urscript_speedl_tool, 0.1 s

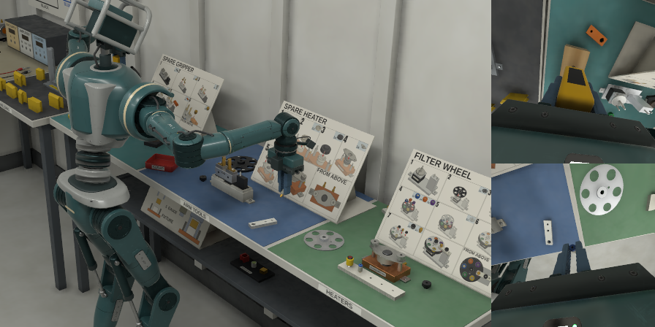R 128 1031 2068, 0 100 1, 64 0 -77, 11. L -526 1010 3159, 1 100 0, 64 -1 -76, 42. Base. Camera 1193, 0 42 91, 100 -1 0

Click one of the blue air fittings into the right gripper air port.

speedl(in_tool([0.000, 0.000, 0.000, 0.00, 0.00, 0.00]), a=5) # right
rq_move(255) # right
speedl(in_tool([0.001, 0.000, 0.032, 0.00, 0.00, 0.00]), a=5) # left
rq_move(181) # left
set_base([0.000, 0.000, 0.00])
